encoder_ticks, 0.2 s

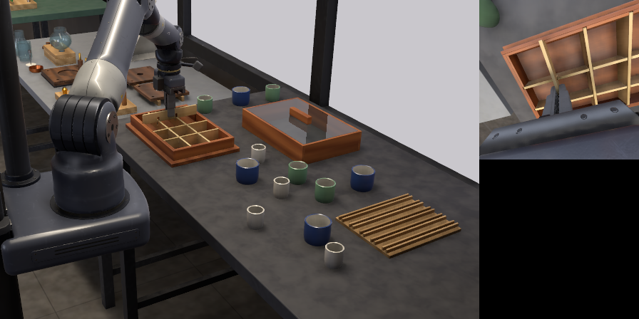R joints -54 64 52 0 64 -132, 414 490 63, -1 0 -100, 11 -99 0, 4. Torso joints 566. Base. Camera -187 -1210 790, 40 81 -44, 90 -43 3
1433,2773,2639,2051,2782,542,4,566,0,0,2048

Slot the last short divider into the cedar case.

1433,2778,2637,2050,2780,542,0,566,0,0,2048
